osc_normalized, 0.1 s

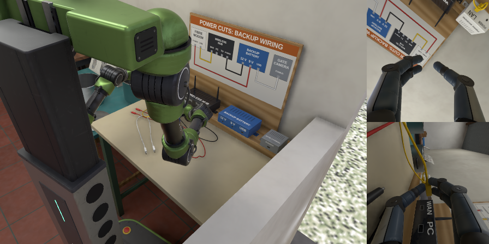R 616 103 76, 34 94 2, -6 0 100, 6, tips 0 -12 145, 12 9 147, -12 13 147. L 531 202 282, 93 -35 -7, 26 81 -52, 21, tips 0 20 146, 12 -19 147, -12 -19 147. Base. Camera -378 -583 865, 67 43 -61, 55 -83 2

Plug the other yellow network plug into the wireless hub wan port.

[0.022, -0.003, -0.014, -0.017, 0.039, 0.006, 1.00, 0.000, 0.000, 0.000, 0.000, 0.000, 0.000, 0.000, 0.000, 0.000, 0.000, 0.000, 0.000, 0.000, 0.000, 0.000, 0.66, 0.000, 0.000, 0.000, 0.000, 0.000, 0.000, 0.000, 0.000, 0.000, 0.000, 0.000, 0.000]
